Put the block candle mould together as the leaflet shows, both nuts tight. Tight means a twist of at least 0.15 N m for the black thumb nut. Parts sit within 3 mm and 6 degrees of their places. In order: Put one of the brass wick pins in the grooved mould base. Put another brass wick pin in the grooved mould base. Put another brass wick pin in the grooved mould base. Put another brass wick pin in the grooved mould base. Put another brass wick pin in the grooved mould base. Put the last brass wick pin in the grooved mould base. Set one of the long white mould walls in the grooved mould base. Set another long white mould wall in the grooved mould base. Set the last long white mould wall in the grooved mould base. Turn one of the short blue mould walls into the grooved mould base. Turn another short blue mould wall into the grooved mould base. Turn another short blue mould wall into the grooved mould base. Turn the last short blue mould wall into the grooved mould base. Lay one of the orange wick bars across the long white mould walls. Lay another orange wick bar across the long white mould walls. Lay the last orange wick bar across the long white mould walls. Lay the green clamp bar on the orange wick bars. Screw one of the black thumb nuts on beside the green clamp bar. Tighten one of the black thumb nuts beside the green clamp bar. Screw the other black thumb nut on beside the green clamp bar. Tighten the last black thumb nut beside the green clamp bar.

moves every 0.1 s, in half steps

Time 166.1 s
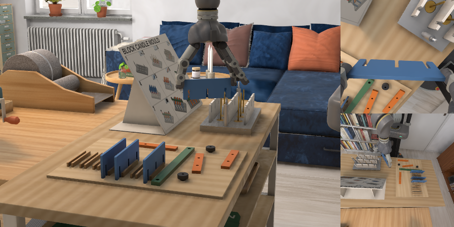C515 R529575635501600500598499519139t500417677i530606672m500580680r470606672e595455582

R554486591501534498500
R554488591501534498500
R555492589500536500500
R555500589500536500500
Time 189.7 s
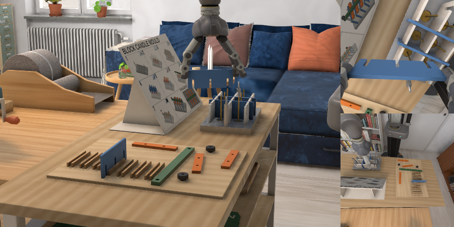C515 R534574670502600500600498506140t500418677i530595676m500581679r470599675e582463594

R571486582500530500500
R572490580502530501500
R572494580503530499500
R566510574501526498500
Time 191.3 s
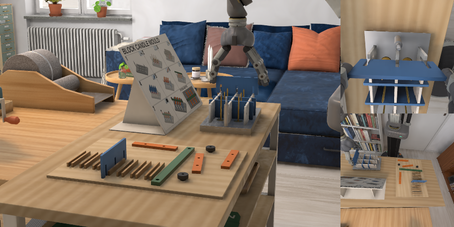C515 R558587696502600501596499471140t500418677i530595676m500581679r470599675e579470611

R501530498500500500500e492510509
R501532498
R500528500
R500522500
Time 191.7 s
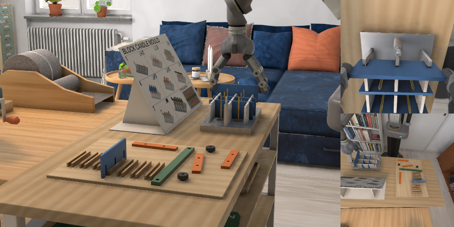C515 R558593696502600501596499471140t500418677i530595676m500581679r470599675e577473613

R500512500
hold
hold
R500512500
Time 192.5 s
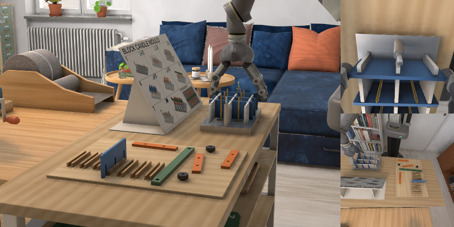C515 R558600696502600501596499472140t500418677i530595676m500581679r470599675e575475615

R500508500
hold
R501500498
hold
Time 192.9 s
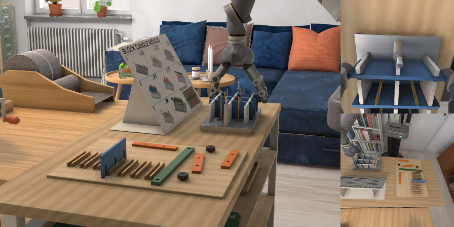C515 R558600696502600501596499472140t500418677i530595676m500581679r470599675e574476616

hold
Rt500513503m500480504
Rt500501500m500500501
Rt500498500m500501500
Rt500497500m500502500
Rt500496501m500502501
Rt500494500i500508496m500504500r500507496
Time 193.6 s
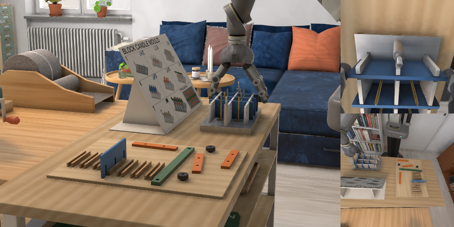C515 R558600696502600501596499472146t500415677i530595676m500584679r470599675e574476616

Rt500494500i500517490m500504500r500514491
Rt500496499i500521487m500503499r500515491
R500488500t500498499i500519487m500502499r500515490
R500464500i500514490r500513490
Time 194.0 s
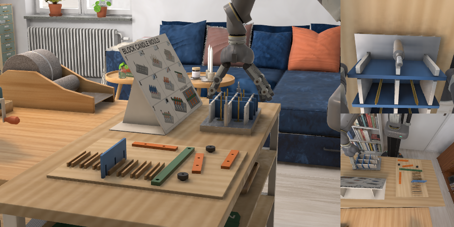C515 R558600696502600501596499471152t500409677i530615665m500589679r470615665e575475615

R493438492500496500500i500508493r500507494
R481420473500490500500i500504496m500501500r500505496
R464424450500484500500i500503497r500505496
R453446429500478500500
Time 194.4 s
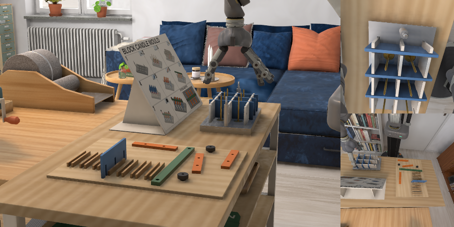C515 R555586692501600501597499476152t500408676i530620661m500590678r470621661e580468607

R444470417498472499500i500505496
R439486414498470499500i500505496r500502498
R438498411498470499500
R436504410498470499500i500501499
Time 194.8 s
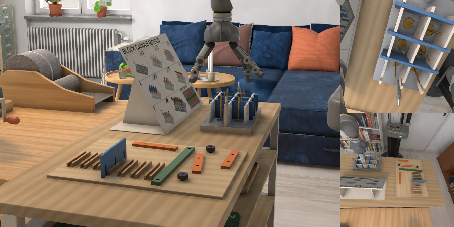C515 R540580671501600501600499500152t500408676i530624658m500591678r470622659e583463596

R437504409500470500500i500501499r500503497
R438504411500470500500
R438504411497470501500
R438506411497470501500
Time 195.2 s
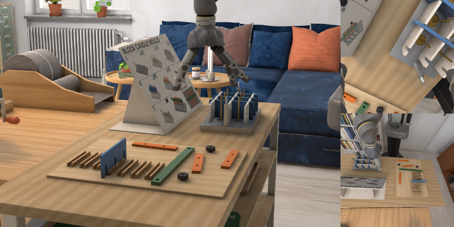C515 R526581651501600501597499524152t500408676i530623658m500591678r470622659e583462588

R438506411500470500500
R438504411500470500500
R439504410499470502500
R440506412499472502500
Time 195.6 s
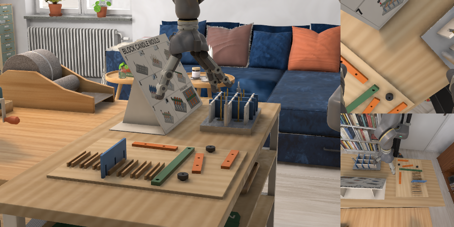C515 R512582631501600502589499546152t500408676i530623658m500591678r470622659e582462581

R440506412498472499500
R438506411498470499500
R436504410499470502500
R439504410499470502500
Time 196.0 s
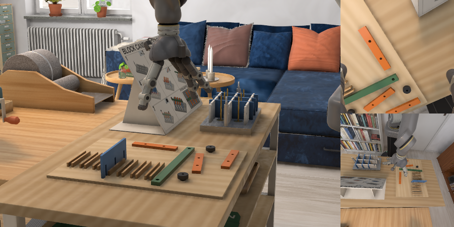C515 R498583611501600501576499565152t500408676i530623658m500591678r470622659e577466575

R440504412500470500500
R438506411500470500500
R438506411499470502500
R438504411499470502500
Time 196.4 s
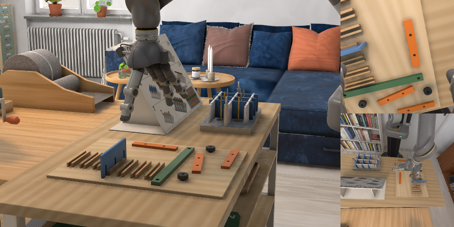C515 R486584594501600502561498579152t500408676i530623658m500591678r470622659e570472569

R440504412499472502500
R440506412499472502500
R442516416499472502500
R447532424498474499500
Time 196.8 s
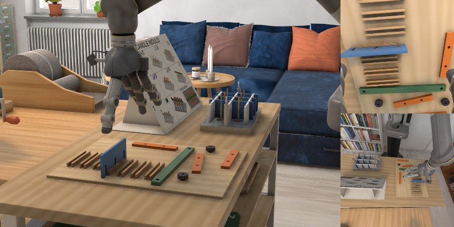C515 R471586572500600502540498592152t500408676i530623658m500591678r470622659e562481564

R460544445498480499500
R479550472499490502500
R495536493
R500514500
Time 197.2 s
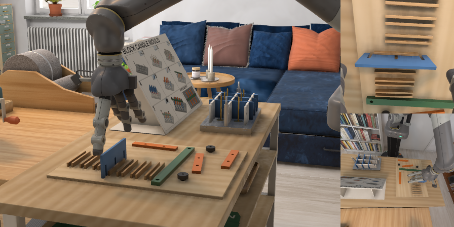C515 R466595564501600502530498595152t500408676i530623658m500591678r470622659e556489561

R500502500
hold
hold
R501512503
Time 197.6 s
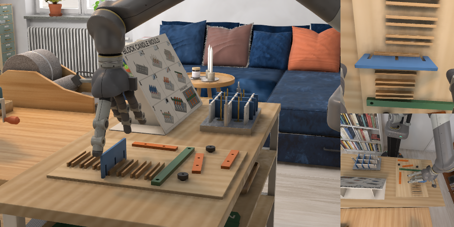C515 R465596564500600501531499595152t500408676i530623658m500591678r470622659e556489561

R501524503
R501530503
R502528501
R500520500
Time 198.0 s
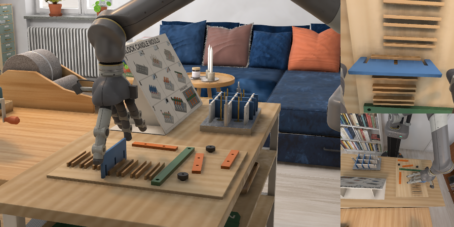C515 R466602564500600501531499595152t500408676i530623658m500591678r470622659e555491561

R500512500
hold
hold
hold
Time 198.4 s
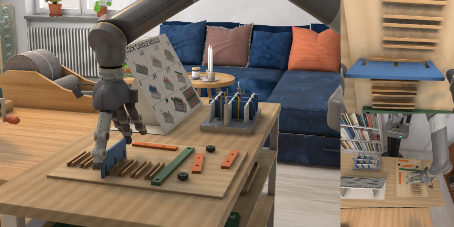C515 R466604564500600501531499595152t500408676i530623658m500591678r470622659e555492561

hold
Rt500504500m500496500r500503497
Rt500512500m500488500
Rt500505502i500500499m500491503r500502498
R500500500t500501499i500501499m500500499r500503497
Rt500503501m500493502r500503498
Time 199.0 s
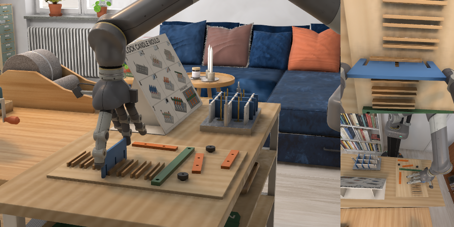C515 R466604564500600501531499595146t500413677i530621660m500583680r470621660e555492561

Rt500515504i500499500m500475504r500499500
Rt500525505i500496503m500460504r500495504
Rt500526505i500493506m500458503r500492506
R500496500t500527505i500494504r500492506
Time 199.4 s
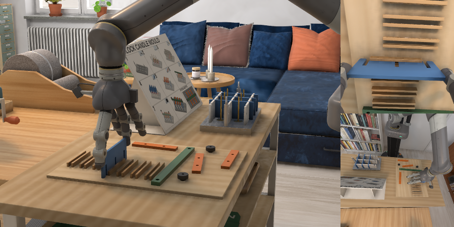C515 R466604564500600501531499595140t500417677i530614666m500580680r470618663e555492561

R500482500t500526504i500496503m500458502r500492506
R502464504i500496503m500458503r500492505
R513444514500506500500t500525504i500494504m500457503r500492505
R527434529500514500500i500497502r500492505
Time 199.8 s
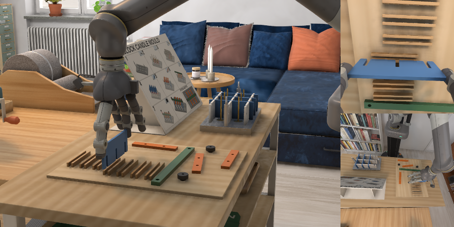C515 R467596565500600501532499595140t500418677i530609670m500581679r470608670e557488561

R545444551500524500500r500492505
R558464568500532500500i500499500r500492504
R564476573498536499500
R566480574499536497500i500498501r500496502
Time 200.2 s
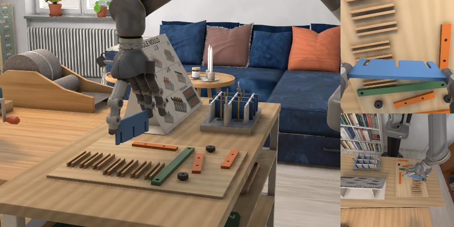C515 R476588577500600501550499587139t500418677i530606671m500581679r470599674e567475565

R566484574501534498500i500495503r500496502
R564484573501534498500
R564482573501536498500
R566482574501536498500
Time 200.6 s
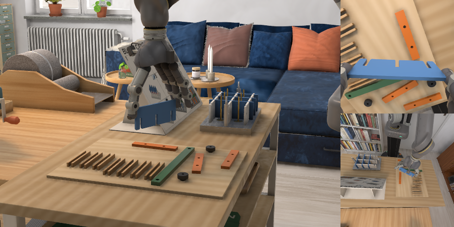C515 R493583595500600501574500567139t500418677i530602674m500580679r470595676e576467570

R564484573501534498500
R564482573501534498500
R566482574501536498500
R564482573501536498500
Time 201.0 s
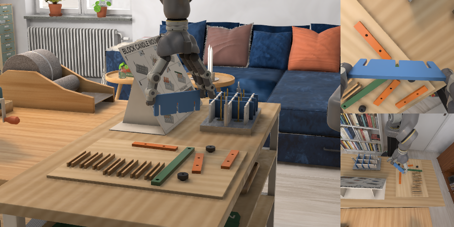C515 R506580609500600501588499548139t500418677i530601674m500580679r470595677e584461574

R564484573501534498500
R564484573501534498500
R564482573501534498500
R564482573499536497500
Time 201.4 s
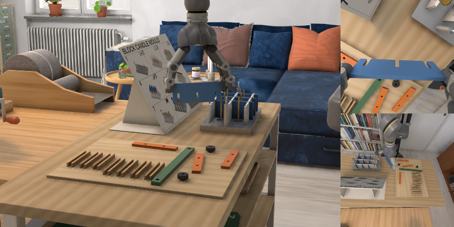C515 R520576626501600501598499522139t500418677i530601674m500580679r470595677e591457578

R566484574499536497500
R566484574500534500500
R564490573500534500500
R563500571501534498500
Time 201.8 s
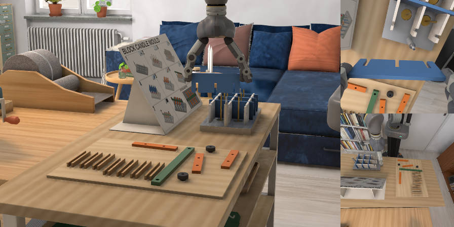C515 R537573644501600499600499491139t500418677i530601674m500580679r470595677e596455583

R554522563501530498500
R543542550501524498500
R525548528501514498500
R509544512
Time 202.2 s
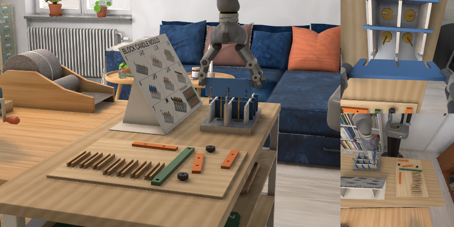C515 R546580655502600499596498473139t500418677i530601674m500580679r470595677e591457587

R502524504
R500508500
hold
hold
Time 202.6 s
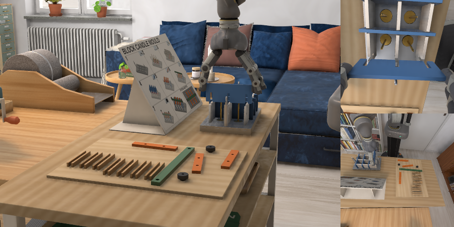C515 R546584656502600499596498473139t500418677i530601674m500580679r470595677e589458588

R498502499502502501500
R498508499
R498518499
R499526502
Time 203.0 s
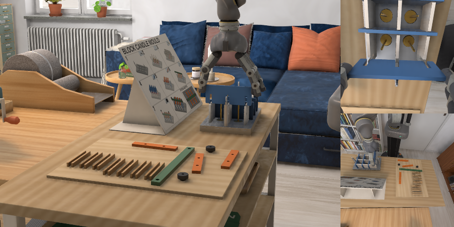C515 R546586656501600500596499472139t500418677i530601674m500580679r470595677e588459588

R500530500
R500530500
R500528500
R500522500
